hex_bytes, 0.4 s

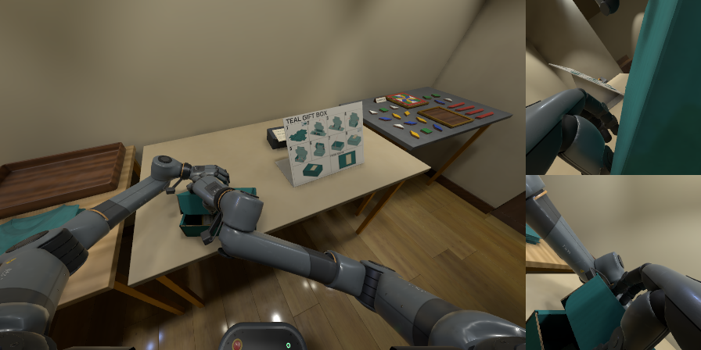R -185 436 330, -34 87 34, -63 -48 60, 70, tips 18 3 124, 27 90 125, 6 90 124, -16 90 121. L -169 543 473, 44 90 5, -87 44 -24, 24, tips 17 -27 124, 25 -67 124, 6 -67 124, -14 -67 121. Base. Head 0 45. Camera 1380, 0 71 71, 100 0 0

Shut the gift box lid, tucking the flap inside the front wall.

84D71891080080080045F7EF8087FF800800800800800800800800800800800800800800800C17800800800800800800800800800800800800800800800800800
